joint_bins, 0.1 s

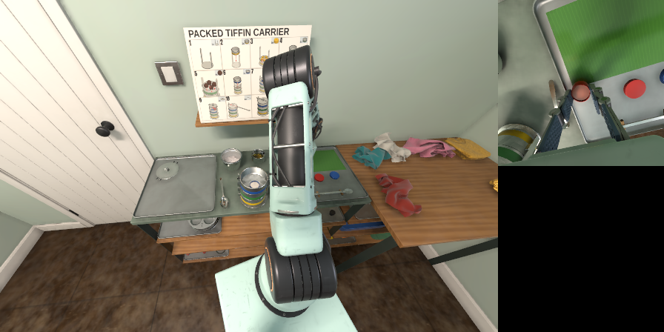R joints 15 46 -30 101 33 42 -45, 432 -306 39, 0 0 -100, -29 -96 0, 40. Torso joints 353. Base. Head -20 48. Camera -6 108 688, 63 -23 -74, -34 -94 0

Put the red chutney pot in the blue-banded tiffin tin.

128 127 128 128 127 129 128 59 128 128 128 128 128 128
